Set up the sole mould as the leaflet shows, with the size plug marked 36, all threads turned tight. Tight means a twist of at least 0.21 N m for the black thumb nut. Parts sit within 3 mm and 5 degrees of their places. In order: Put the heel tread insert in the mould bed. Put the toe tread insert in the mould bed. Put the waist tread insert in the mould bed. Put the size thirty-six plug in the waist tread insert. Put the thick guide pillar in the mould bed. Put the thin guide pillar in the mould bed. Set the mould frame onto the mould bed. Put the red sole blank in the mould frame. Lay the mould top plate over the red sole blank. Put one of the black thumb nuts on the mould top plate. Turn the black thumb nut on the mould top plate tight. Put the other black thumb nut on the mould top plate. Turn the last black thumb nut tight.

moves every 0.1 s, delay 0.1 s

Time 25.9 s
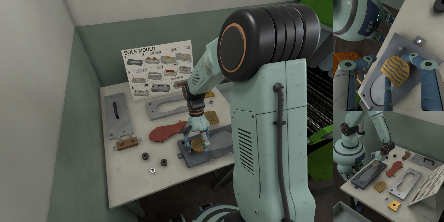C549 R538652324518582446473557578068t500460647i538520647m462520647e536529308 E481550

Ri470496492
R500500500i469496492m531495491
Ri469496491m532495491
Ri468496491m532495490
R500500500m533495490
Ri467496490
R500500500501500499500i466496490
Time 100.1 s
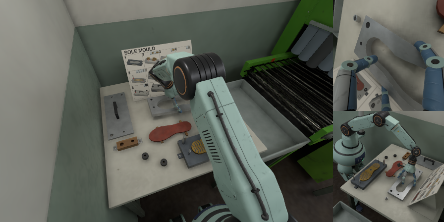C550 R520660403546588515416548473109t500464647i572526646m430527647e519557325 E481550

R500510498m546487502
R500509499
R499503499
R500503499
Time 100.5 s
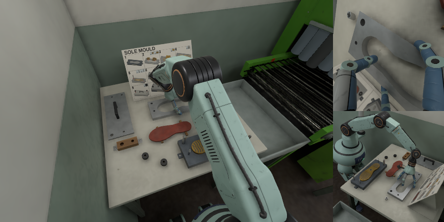C549 R520663404545588515416548473108t500464647i572524646m430524647e519560327 E481550

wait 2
Rm546490502
Rt500499500i457487503m543486502
R502501500t500483503i470495505m529494504
R503501500t500455497i495510500m502510499
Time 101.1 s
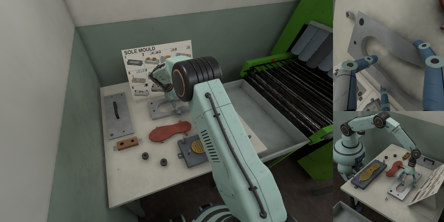C549 R520663403545588514416547473108t500463647i572522646m430523647e519559327 E481550

R504500501t500446490i512521491m485521490
R504500501t500459487i516523488m481523487
Rt500479491i515522488m484522487
R501499500t500491496i507511494m494510494
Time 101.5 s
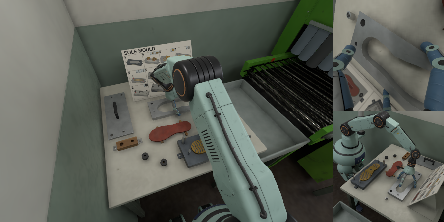C549 R521663404544588515416547473142t500407639i584543638m416544638e519559327 E481550

R502498500t500496498i500504499m500503499
R503499501t500497498i498499501m502499501
Rt500500499
R500500500t500501500i499499501
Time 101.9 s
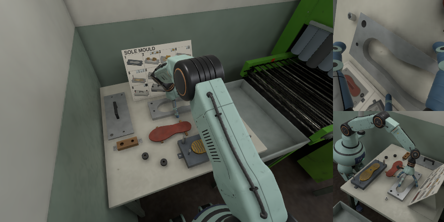C549 R522663404545588515416547473142t500400635i586550635m414550635e520559327 E481550

hold
R500498500
R500494500
R500489500
R501486500
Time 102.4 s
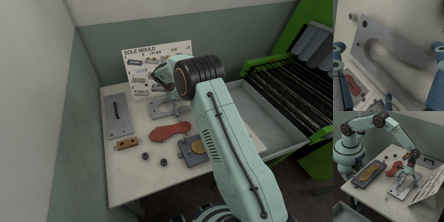C549 R522661404544588515416547473142t500401635i586550635m414550635e520557326 E481550

R501486500
R501487500
R501489501
R500494500
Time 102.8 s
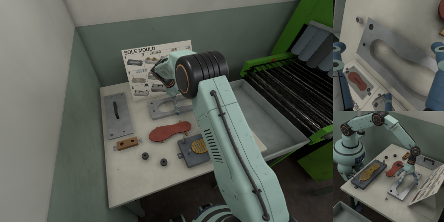C549 R522655404544588515416547473142t500401635i586550635m414550635e521554325 E481550

R500498500
hold
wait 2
Rt500502501i498499501m501499501
Rt500508504i490494506m509495506
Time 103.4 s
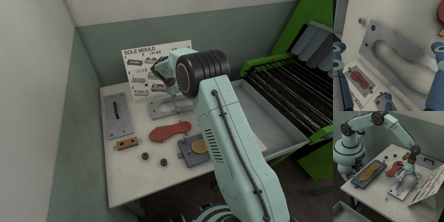C549 R522654404545588515416547473142t500401636i586549636m415549636e521554324 E481550

Rt500504503i497498503m503498503
Rt500509505i488493507m512493507
Rt500497499i502501499m499501500
Rt500507503i489494505m511494505
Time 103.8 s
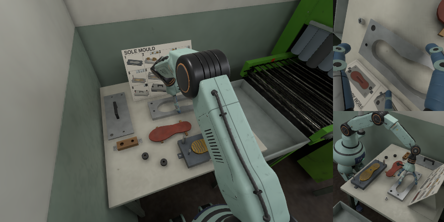C549 R522654404545588515416547473142t500409640i577544642m423545641e521554324 E481550

Rt500496498i506503497m495503497
hold
Ri507504496
hold
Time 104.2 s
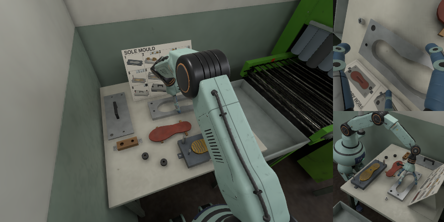C549 R522654404545588515416547473142t500405639i581547639m419547639e521554324 E481550

hold
R504506501
R508512502
R507516502500501500500
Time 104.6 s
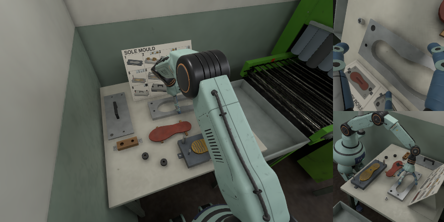C549 R524657404545588515416547473142t500405638i582547638m418547639e522555325 E481550

R503517501
R501514500
R500511499
R500506500
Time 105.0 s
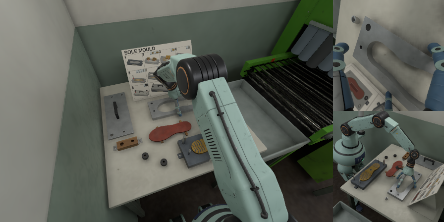C549 R525663404545588514416547474142t500405638i582547638m418547639e522559327 E481550

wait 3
Ri499501501
hold
hold
R500500500t500512508i490495507m509494507
Ri488494508
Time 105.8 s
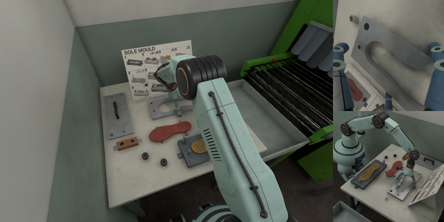C549 R525663405544588514416547474142t500405638i583547639m418547639e521559327 E481550

R500500500t500512507i487493508m510494507
Rt500509502i486493505m506497502
Rt500507501i486494504m500501500
Rt500505500m499501499
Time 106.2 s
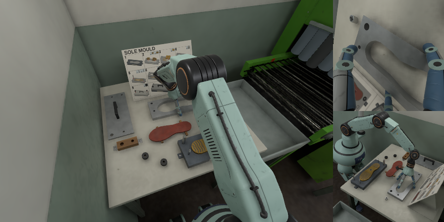C549 R525663404544589513415546473142t500421647i575541644m425542644e522559327 E481550

Ri503504499
Rt500503500
Rt500508500
R499502500t500509500
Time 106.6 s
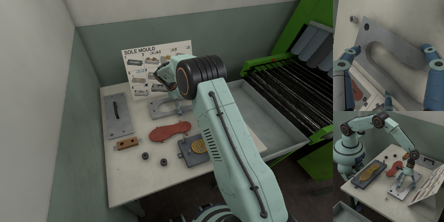C549 R525663405544589513415546473142t500426647i576541644m424543643e522559327 E481550

Ri500503499
R498502499t500504500i500503499
Rt500503500m500501500
R498503499t500503500m500501500
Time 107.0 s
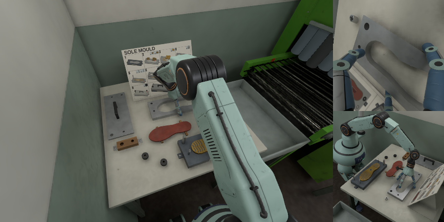C549 R524663404544589514416546473142t500435647i577541643m424543643e521559327 E481550

R498503499
R498503499t500502500
R498504499
R498504499t500498500m502500500
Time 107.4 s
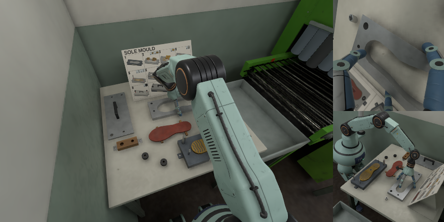C549 R524663404544589514416546473142t500437647i577540643m423543643e521559327 E481550

R498504499t500498501i489499504m512494505
R498504499t500511502i472490508m528485509
R498504499t500526500i455480507m545476508
R499505500t500527499i452479505m547476505
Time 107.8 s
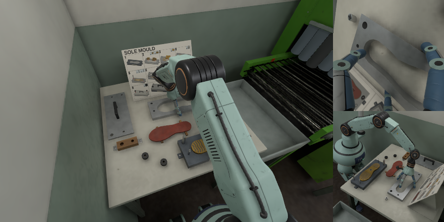C549 R523663404544589514415546473130t500443648i573535645m428537646e521559327 E481550

Ri454482504m546479503
R503504501m546483503
Rt500501500i454487504
hold
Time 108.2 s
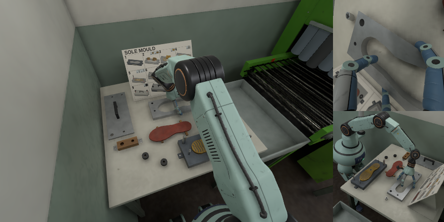C549 R522663404544589514415546473109t500465647i572527646m430528647e520559327 E481550

hold
hold
hold
R503498500
R503493500
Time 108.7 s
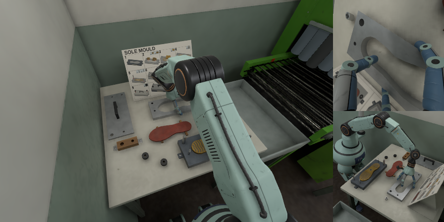C549 R522663404544589513415546473109t500465647i572527646m430528647e520559327 E481550

R503486501
R501479501
R499476500
R498480499
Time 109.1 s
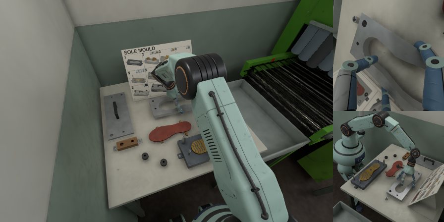C550 R523658404545588514416547474109t500465647i572527646m430528647e521556325 E481550

R499486499
hold
hold
hold
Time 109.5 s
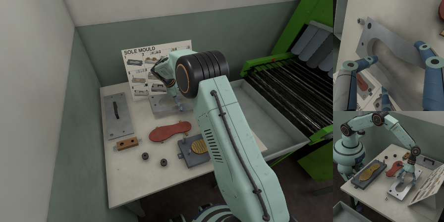C550 R523656404545588514416548474109t500465647i572527646m430528647e521555324 E481550

hold
hold
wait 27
R499501499
R499507499
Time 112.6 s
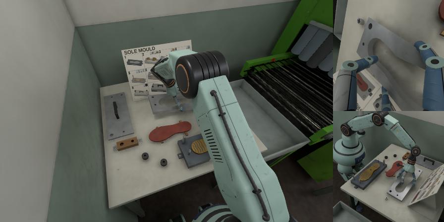C550 R523657404545588514416548474109t500465647i572527646m430528647e521555325 E481550

R499511499
R499510499
R499510499
R500508499
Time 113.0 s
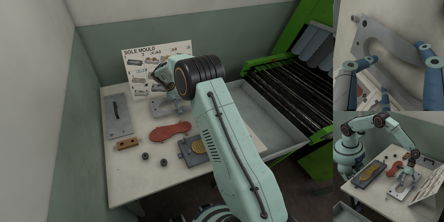C550 R523663404546588514416548474108t500465647i572526646m430526647e520559327 E481550

R500504499
hold
hold
Rm546490502
Rt500499500i457487503m542486502
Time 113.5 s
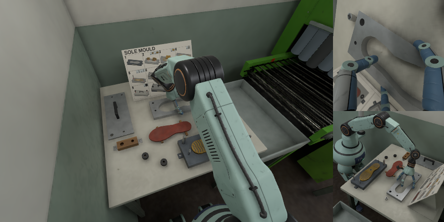C549 R522663404545588514416547474107t500465647i572524646m430524647e520559327 E481550

R502503500500500500500t500482503i470494505m528493504
R503502500t500454497i495510500m502509499
R504501500t500445490i513521491m485521490
R504501500t500458487i516523488m481523487
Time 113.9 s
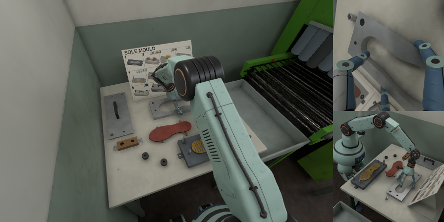C549 R523663404545588514416547474132t500433648i573527645m428527646e520559327 E481550

R502500500i518519487m481519486
R502500500t500492495i510516490m494510494
R502499501t500497498i500506498m501504499
Rt500497498i496500502
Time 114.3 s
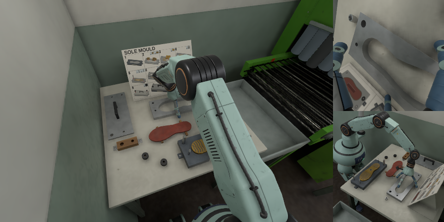C549 R524663404545588514416547474142t500401636i589552633m412550634e521559327 E481550

Rt500500499
R500500500i498498502m501499501
hold
R500498500
R500494500
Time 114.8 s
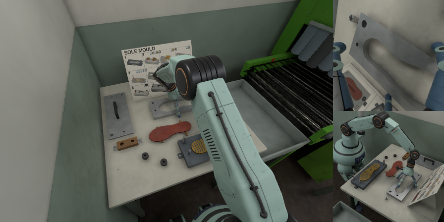C549 R524663404545588514416547474142t500401635i586550636m414549635e521559327 E481550

R501489500
R501486500
R501486500
R501487500
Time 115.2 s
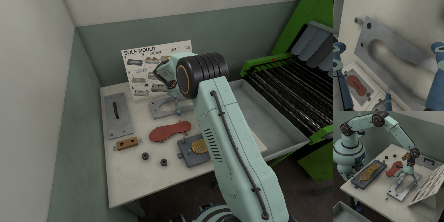C549 R524657404545588514416547474142t500401635i586550636m414549635e522556326 E481550

R501489500
R500494500
R500498500
hold
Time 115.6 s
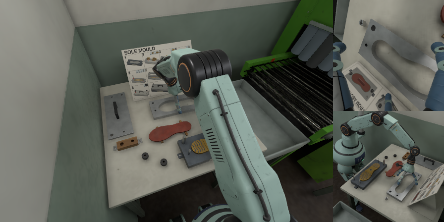C549 R525654404545588514416547474142t500401635i586550636m414549635e522554325 E481550

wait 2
Rt500503503i496498503m504498503
hold
Rt500503503
Rt500505502i491495505m508496505
Rt500501500i499499501m501500500
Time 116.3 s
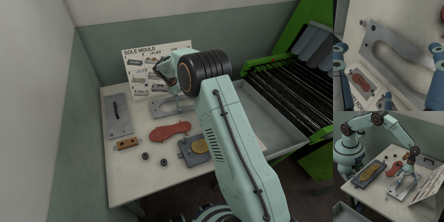C549 R525654404545588514416547474142t500404638i583548638m417547638e522554325 E481550

Rm499501500
Rt500498500i504502498
Rt500499500
hold
R501501500
R504506501
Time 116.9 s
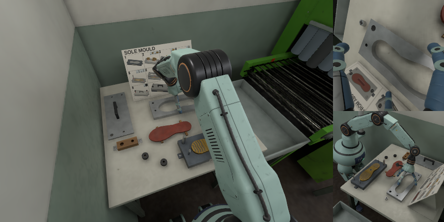C549 R525654404545588514416547474142t500405638i582547639m418548639e522554325 E481550

R507512502500501500500
R505515502
R502515501
R501513500
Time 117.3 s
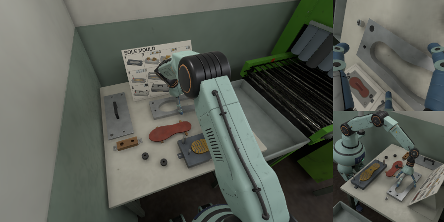C549 R527659405545588514416547474142t500405638i582547639m418548639e523557326 E481550

R500511499
R500506500
hold
hold
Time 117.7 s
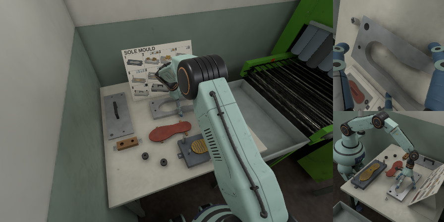C549 R527663405545588513415547474142t500405638i583547638m418548639e522559328 E481550

hold
Ri499501500
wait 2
R500500500t500507505i493497505m508495506
R500499500t500512508i489495508m512493508
Rt500512507i489494508m512493507
Rt500510504i487493506m512493504
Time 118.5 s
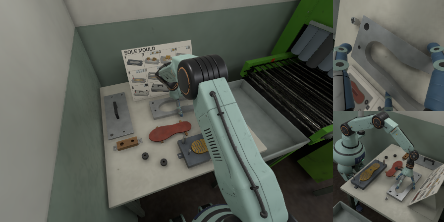C549 R527663405545588513415547474142t500413644i580545642m424543644e522559328 E481550

Rt500508501i485493504m500501500
Ri486494503m499502499
Rt500503500i502504499
Rt500502500m500501500
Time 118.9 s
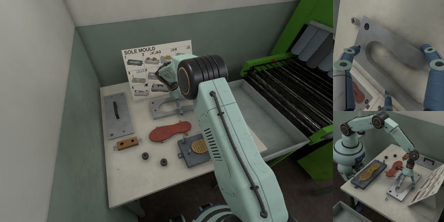C549 R527663405545589513415546474142t500423647i572539644m424543643e522559328 E481550

Rt500506500m500501500
R499502500t500509500i502503499
Rt500508500
R498502499t500506500
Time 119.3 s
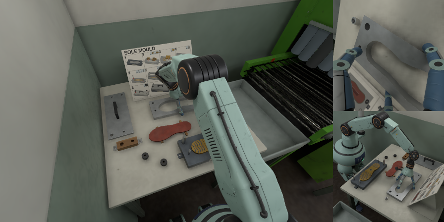C549 R526663405545589513415547474142t500431647i577542643m423544643e522559328 E481550

R498502499
R498503499t500503500
hold
R498503499t500502500i500504499
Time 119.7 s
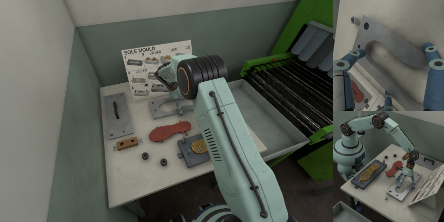C549 R526663405545589513415547474142t500436647i578541643m423543643e522559328 E481550

R498503499
R498504499t500501500
Rt500494501i492500503m507498503
R498504499t500505502i478492507m521490507
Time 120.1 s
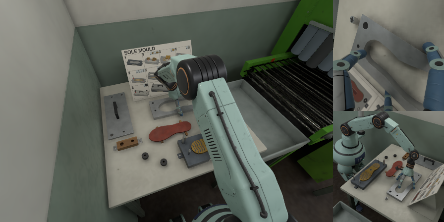C549 R525663405544589513415546474142t500438647i578540643m423542643e522559328 E481550

Rt500520501i461483509m538480509
R499505500t500530499i450477507m549475506
Ri453480504m547478504
R502504500i453483504
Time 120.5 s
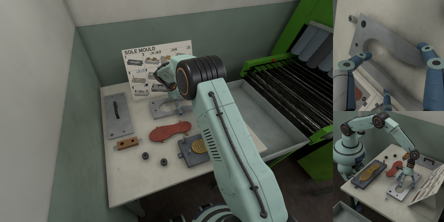C549 R524663404544589513415546474119t500455648i573532646m429533647e522559328 E481550

Rt500502500m546484503
R503503501i453487503
hold
hold
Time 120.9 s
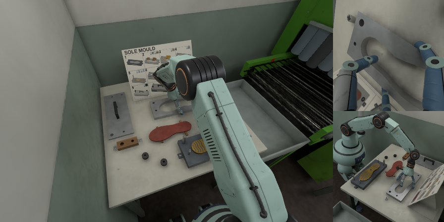C549 R524663404544589513415546474109t500464647i572526646m429528647e521559328 E481550

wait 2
R503498501
R503493501
R503486501
R501479500
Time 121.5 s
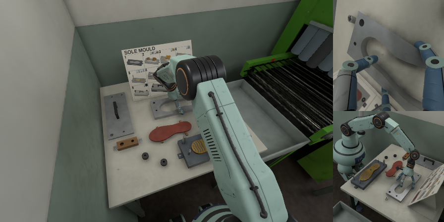C550 R525663404545588513415547474109t500464647i572526646m429528647e522558326 E481550

R498476499
R498479499
R499486500
hold
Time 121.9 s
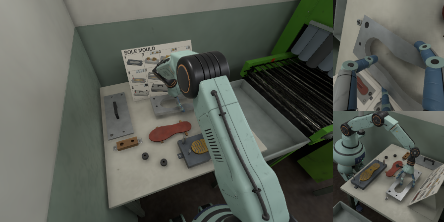C550 R525656404545588514416548474109t500464647i572526646m430528647e522555325 E481550

hold
hold
hold
hold
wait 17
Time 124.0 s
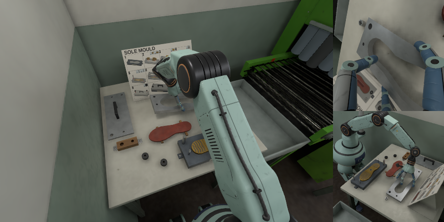C550 R525656404546588514416548475109t500464647i572526646m430527647e522555325 E481550

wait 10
R499501498
R499507498
R499511499i453488503
R499510500
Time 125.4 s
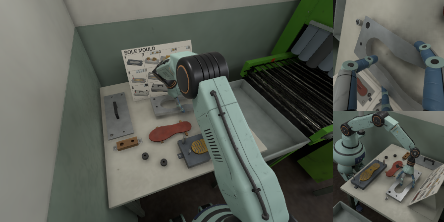C550 R525659404546588514416548475109t500464647i572526646m430527647e522556326 E481550

R499510500
R499508499
R500504499m546488502
hold
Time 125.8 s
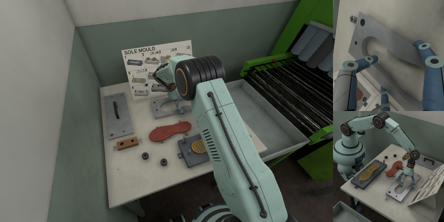C549 R524663405546588514416548475107t500464647i572523646m430524647e521560328 E481550

R501503499
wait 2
R502502500t500499500i456487503m543486502
R503502500t500483503i469495505m529494504
R504501500t500455497i495510500m503510499
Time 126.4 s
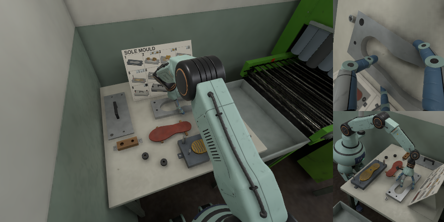C549 R524663405545588513415547474110t500460648i572522646m430523647e521559328 E481550

R505501500t500445490i513521491m485521490
R504501500t500458487i517523488m482522487
R502500500t500478490i518519486m481518486
R502499500i508514491m494511494
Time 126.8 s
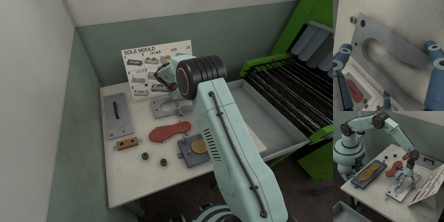C549 R525663405545588514415547474142t500406639i585543638m416543638e522559327 E481550

Ri500505498m501505499
R501499501t500498499i497501502m503501502
Rt500500499
R500500500m501499501
